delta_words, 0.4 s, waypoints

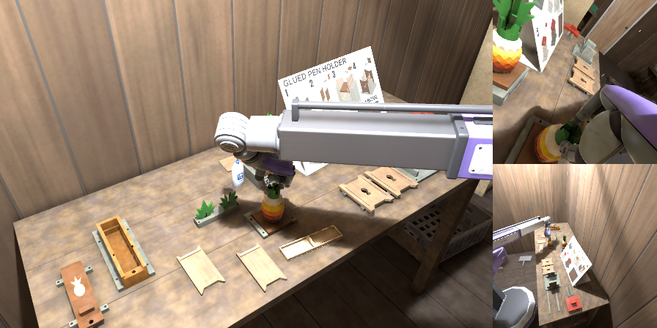R 66 633 715, 0 100 1, 92 0 38, 8, tips 15 26 122, 15 67 123, 7 32 70, -8 29 64, -17 31 56. Base. Camera 756, 0 62 79, 100 1 0

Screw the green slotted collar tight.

R left 1 ccw 9 open 2t500498499i500502500m500500501r500501500l500500501 B500500500
